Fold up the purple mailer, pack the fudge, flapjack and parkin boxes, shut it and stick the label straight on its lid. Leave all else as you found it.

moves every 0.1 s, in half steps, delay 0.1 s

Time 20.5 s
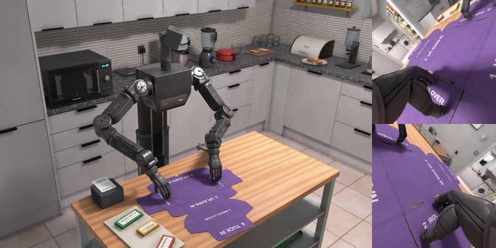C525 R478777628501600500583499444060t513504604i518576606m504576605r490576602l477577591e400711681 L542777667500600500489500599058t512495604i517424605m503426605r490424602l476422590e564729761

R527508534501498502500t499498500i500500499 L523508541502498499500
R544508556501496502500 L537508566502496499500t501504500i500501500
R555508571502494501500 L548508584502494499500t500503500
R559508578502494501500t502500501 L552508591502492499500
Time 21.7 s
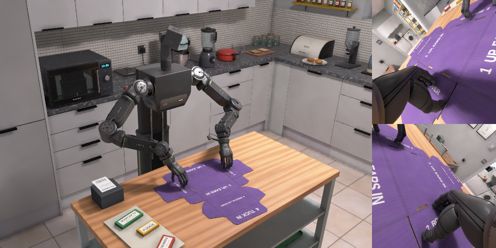C525 R501777657500600500588500452044t510514604i517569606m503571605r490576602l477577591e408721681 L561777702500600499481501598042t513483604i518430605m503427605r490424602l476422590e582729796

R559508576500494500500t503508499i500497500m500499500 L548508590502492499500t499509501i500497500
R557508577500494500500t500487501i501502500m500498500r500491500l500496501 L550508589t498509500i500498500m500498500
R557508577501494502500t499480502i501510500m500504501r500496500l500498501 L550508589500494500500t497509500i500498500
R546508563t499478501i502515500m500508501r500502500l500502499 L542508575500494500500
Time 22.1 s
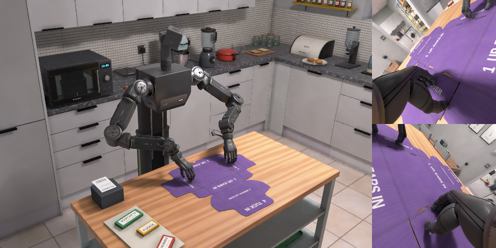C525 R509777667501600499589499455033t513521603i517564605m503569605r490572602l477573592e412725682 L568777714500600500478500597049t515488604i518427605m503426605r490424602l476422590e585726806

R530508543t499478500i502518499m500509500 L526508551t497506500
Rt500481499i500507500m500508500 Lt497506500i500499500
Rt501486499i499499500m500507500
Rt501491499i499496501 L502508506
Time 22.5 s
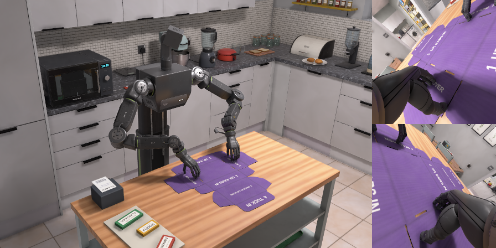C525 R514778674500600499590499456067t513497604i518579605m503574604r490576602l478574592e418730683 L572777721500600500475500597052t515490604i518426605m503425605r490424602l476422590e587723816

R501506502t500501500i500496500m500507501
R501500502t500507501i500496500 L502504506
R501476502t500508501i500495500 L502480506
R497452503500498500500t500503501i500500501m501510501r500504500l499506498 L498454499500504500500l501502501
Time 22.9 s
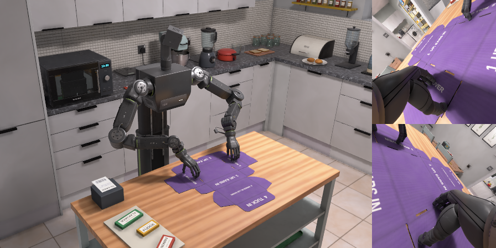C525 R514777674501600499590499456066t513498604i518576605m503577605r490576602l478574592e418730683 L572777721500600500475500597053t515491604i517426605m503425605r490424602l476422590e587723816

R481450508493488496500i500503500m501505500 L474450468500516500500t499504500i500498500m500498500r500499500l501501501
R459468517484478490500t500497500i500505500m501500500r500504500l499506498 L449464434502530499500t500503500m500499500r500499500l501500500
R442488522477470486500t500496500i500506500m500499500r500504500l500504498 L426482407502542499500t500508500i500493500m500493500r500494500l500495498
R435498522474466485500t500496500i500505500m499500500r500504500l500504498 L420490395502546499500t500503500i500498500m500498500r500499500l499497499e489514380
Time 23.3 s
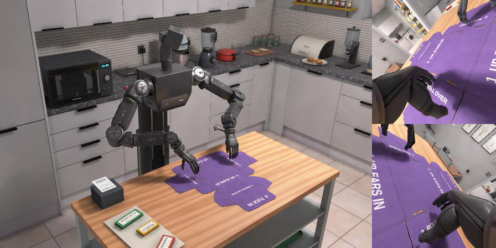C525 R511771675504600494593495463070t513499605i518580605m504583605r490580602l477581590e414726682 L568771715500600500485500599061t513497604i518424606m503424605r490423602l477423591e588722812

R435502522474464483500t500495500i500505500m499504500r500505500l500505498 L419494391502548499500t500506500i500494500m500494500r500495500l499494497
R436502523474464483500m500503500 L421496390502548499500t500503500i500497500m500497500r500497500l500497499
R437502525474464483500t500495499i500505499m500506500r500506500l499505497 L419494391502548499500t500508499i500493499m500492500r500493500l500494497
R439502525474466485500t500496499 L423494398500544500500t500507499i500494499m500492500r500494500l500494497
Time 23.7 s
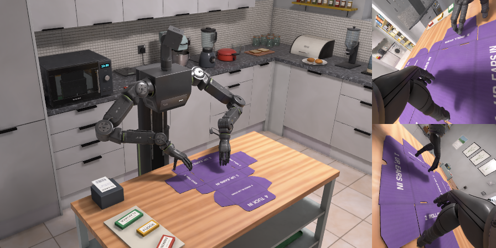C525 R500771678517596480597480486081t513493604i518587605m503587605r490587602l476586587e397717686 L554771695501600503515497599076t513505604i518416605m503416605r490416602l477417588e584724787

R456502520482476489500 L443494427500532500500i500495499m500494500r500494500l500495497
R474502512490486495500 L467496460
Rl501499501 L490498486t500501500
hold
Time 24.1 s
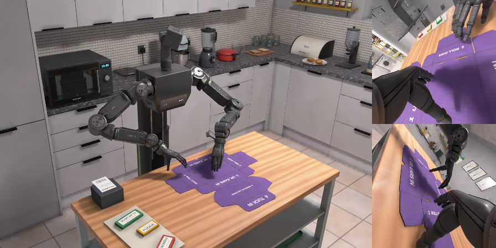C525 R494771680524594475597474498081t513490603i518588605m503590605r489590602l476588586e391712688 L546770686501600503528497596081t513510603i518411604m503410605r490410602l477414587e580723777

Rl501500500
Rl500501499
hold
hold
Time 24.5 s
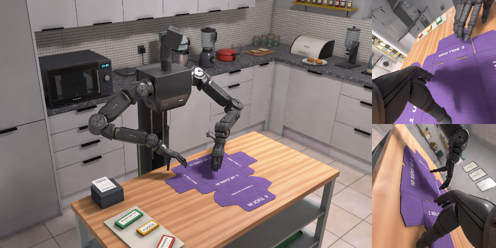C525 R494771680524594475597475498081t513490603i518588605m503590605r489590602l477586587e391712688 L547770685501600503529497596081t512511603i518411604m503410605r490410602l477414587e580723776

R501500504l499502499
hold
hold
hold
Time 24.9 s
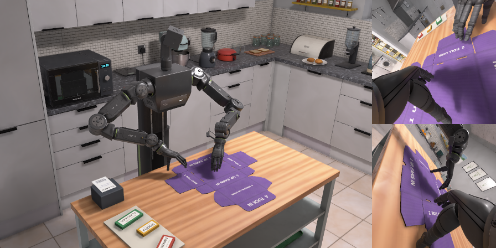C525 R495772680524594475597475498081t513490603i518588605m503590605r489590602l476587586e391712688 L547770685501600503528497596081t512511603i518411604m503410605r490410602l477414587e580724776

R501498502
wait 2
Rm500499500
Ri498501500m500485499r500493501l500499501
Ri497501499m500463489r500467497l501483506
Ri496501499m501453469r501447475l505457499
Rm502467463r502456458l506449476
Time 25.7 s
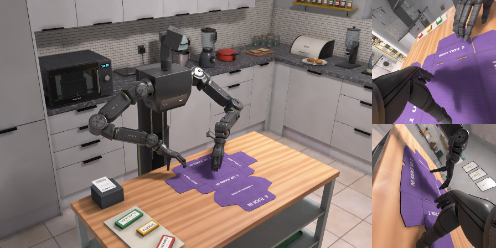C525 R495771680524594475597475498077t513490603i516588604m503571603r489577603l476582589e391712688 L547770685501600503528497596081t512511603i518411604m503410605r490410602l477414587e580724776

Rm501485474r501480462l504467460
Ri499500500r500496481l501489469
Rm500499494r500500492l500500488
Rl500501496
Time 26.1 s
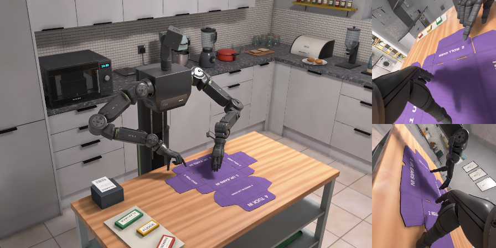C525 R495771680524594475597475498061t513490603i513589604m505537567r491533560l482532555e391712688 L547770685501600503528497596081t512511603i518411604m503410605r490410602l477414587e580724776

Rt500501500i500496501r501501497l500501497
R501502502t500506501i500489497 L501514504
R501504502t500509499i500483489 L505534503500498500500
R501506502t500512494i500487487 L505544503
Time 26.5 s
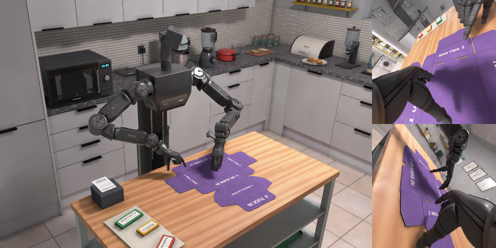C525 R495772680524594475597475498056t513492604i513583604m505537563r492534556l482533551e391712688 L547770685501600503528497596081t512511603i518411604m503410605r490410602l477414587e580724776

R501508502t500513488i500497494 L505540503
R502508501500498500500t500510492i500500501 L501534504
R502508501t500509500i501490497m500500498r500500498l501500499 L501530504
R502508501t500499499i500498497m501500500r499500500l501500500 L499522502
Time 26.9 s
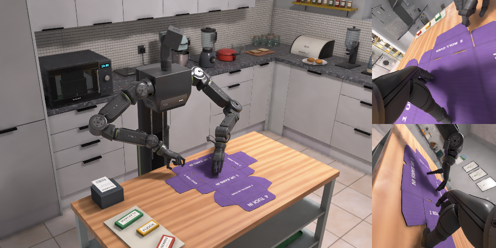C525 R495773680524594475597475498034t513508595i513572594m505537563r492534556l482533550e391713688 L547777685501600503528497596081t512511603i518411604m503410605r490410602l477414587e578726777

R502508501t500502498i500499500
R504510499t499498495i499505500m500500501r500500501 L501520502
R503510497 L501518502m501500502
R501510498t500499498
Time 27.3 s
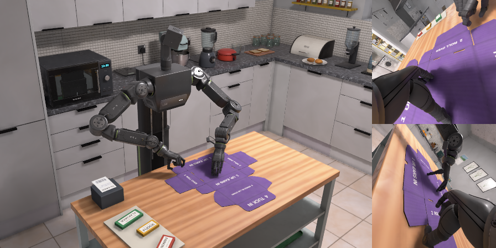C525 R495774680524594475597475499030t513510592i513569592m505537563r491534556l482533550e392714688 L547778685501600500528500596081t512511603i518411604m503411604r490410602l477414587e578727778

R502510499
R502514499 Lm500499503
R502516499
R502520499
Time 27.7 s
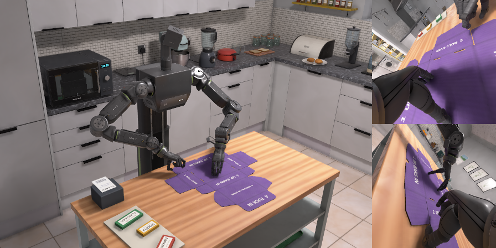C525 R496776680524594475597475499031t513509591i513570592m505537563r492534556l482533550e392715689 L547778685501600499527501596081t513511603i518411604m503411604r490410602l477414587e578727778

R499524498
R499520498 Lm500499502
R500514500500498500500
R502506499t499500500
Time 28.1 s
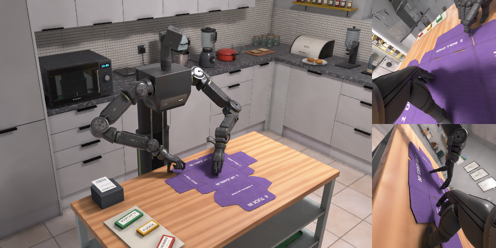C525 R496779680524594475597475499031t513509591i513570592m505537563r492534556l482533550e393717689 L547778685501600499527501596081t513511603i518411604m503411605r490410602l477414587e578727778

hold
Rt500499500 Lm500499502
hold
R504504499t501499500
R511502503
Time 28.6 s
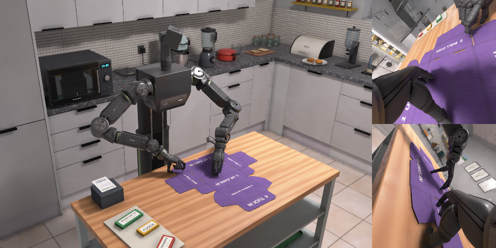C525 R496780681524594475597475500031t512510591i513570592m505537563r492534556l482533550e393717689 L547777686501600499527501596081t513511603i518411604m503411605r490410602l477414587e578727778

R517500507t502499500 Lm501498501
R517494507
R509492503
R499498496t502500500
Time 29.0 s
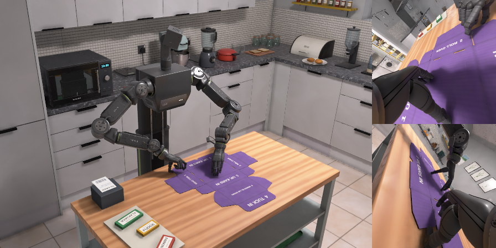C525 R497779682524594475597475500032t512509591i513570592m505537563r492534556l482533550e394719689 L547778685501600499527501596081t513511603i518411604m503409605r490410602l477414587e578727778

R494504493 Lm501502502
R499508498
R507504504t499501500 Lm501503502
hold
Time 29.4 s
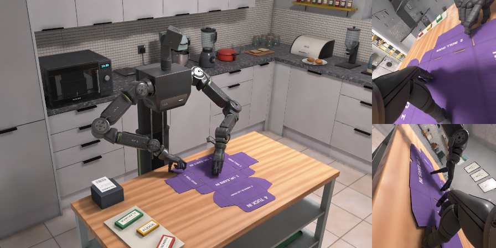C525 R497779681525594475597475500032t514509591i513570592m505537563r492534556l482533550e394718689 L548778685501600499527501596081t512511603i518411604m503407605r490410602l477414586e578727778

R507496504 Lm501504502
R507482504 Lm501505502
R512468507
R518450511t501501499 Lm501505502
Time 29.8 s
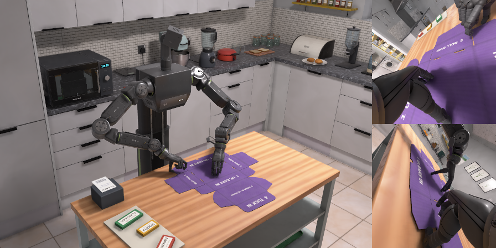C525 R498779682524594475597475500032t512508591i513570592m505537563r492534556l482533550e395719689 L547778685501600499527501596081t512511603i518411604m503408605r490410602l477413586e578727778

R524442516 Lm501506502
R537436524t501502499
R546438534502500499500e532510482 Lm502507503
R554448546510500497500
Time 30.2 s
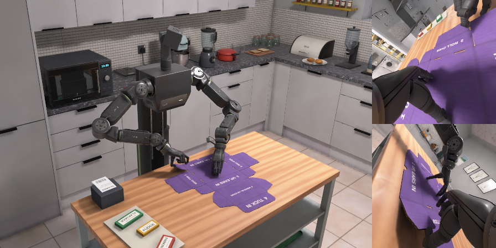C525 R501770684524594475597475500032t512508591i513570592m505537563r492534556l482533550e396718687 L547778685501600499527501596081t512511603i518411604m502408604r490410602l477413586e578727778

R560462555517500493500t502501500 Lm503508503
R567484557524498491500
R571506556528498488500 Lm504509503
R570526552529498485500t502500500
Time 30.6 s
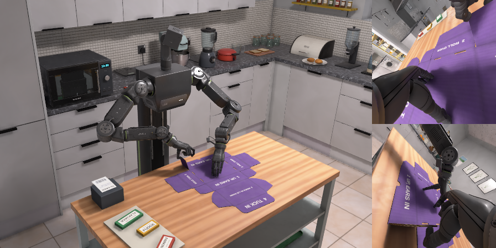C525 R510763692527595482596473498031t512510591i513570592m505537563r492534556l482533550e403722685 L548778685501600499527501596081t512511603i518411604m502408605r490410602l477413586e578727778

R565544543527500486500 Lm503510503
R555558531520500490500
R543562516 Lm503511503
R527552506
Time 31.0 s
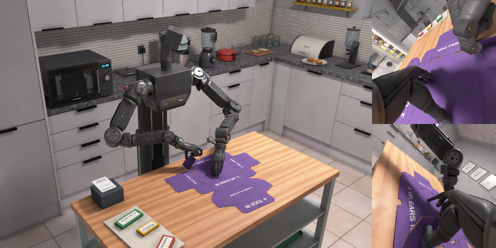C525 R521769700533594496594466494031t514510591i513570592m505537563r492534556l482533550e411732688 L548778685501600499527501596081t513511603i518411604m503408605r490410602l477413586e578727778

R513536502 Lm503512503
hold
R496496499 Lm503513503
R479456494t499499500
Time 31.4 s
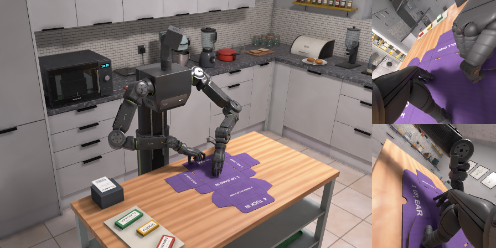C525 R524776701534594498594466494031t514510591i513570592m505537563r492534556l482533550e414736691 L548778685501600499527501596081t513511603i518411604m503408605r490410602l477413586e578727778

R460422485499500502500 Lm503514503
R441406470496500507500
R434414453493500512500 Lm503514503
R446440431488500516500 Lm503515503
